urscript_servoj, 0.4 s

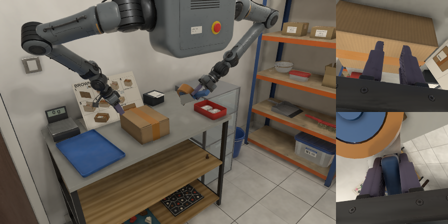R joints 31 83 -103 131 -2 2 -53, 170 -175 217, 14 76 -63, -38 -55 -74, 26. L joints 72 61 -119 113 -32 -7 44, 341 217 168, 4 -42 -91, 100 7 1, 28. Torso joints 669. Base. Camera -770 594 714, 76 -47 -44, -54 -84 -3
servoj([0.5355, 1.4496, -1.8058, 2.2843, -0.0321, 0.0374, -0.9259]) # right
rq_move(184) # right
servoj([1.2648, 1.0696, -2.0697, 1.9713, -0.5556, -0.1166, 0.7712]) # left
rq_move(179) # left
set_torso([0.669])
set_base([0.000, 0.000, 0.0000])

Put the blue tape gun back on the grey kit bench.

servoj([0.6972, 1.4542, -1.6490, 2.0726, -0.3297, 0.2400, -0.8645]) # right
rq_move(254) # right
servoj([1.2646, 1.0684, -2.0696, 1.9703, -0.5561, -0.1168, 0.7719]) # left
set_base([0.000, 0.000, 0.0001])
